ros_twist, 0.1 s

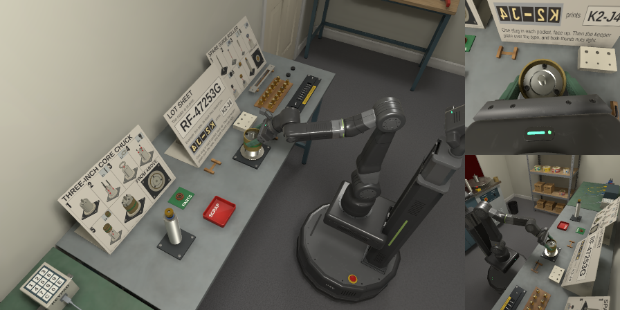R 580 156 112, 67 16 -72, 24 -97 0, 83. Base. Camera 86 1146 1293, 33 -55 -76, -86 -52 0

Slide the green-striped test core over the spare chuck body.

twist: {linear: {x: -0.001, y: -0.002, z: -0.107}, angular: {x: 0.00, y: 0.00, z: 0.00}}
gripper: {position: 0.081}
cmd_vel: {linear: {x: 0.000, y: 0.000}, angular: {z: 0.00}}
